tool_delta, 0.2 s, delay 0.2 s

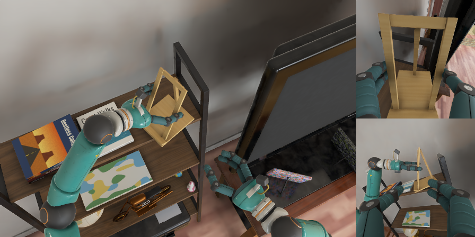R 100 856 323, -67 1 75, 70 35 62, 49, tips 0 -34 145, 12 33 147, -12 33 147. L -41 853 509, 66 46 60, 67 1 -74, 99, tips 0 58 146, 12 -57 147, -12 -57 147. Camera 2235, 0 88 47, 100 0 0

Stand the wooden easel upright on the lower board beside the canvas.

R500500500500500500499t500500500i500500500m500500500 L478585469488506506485t500478501i500518501m500519501
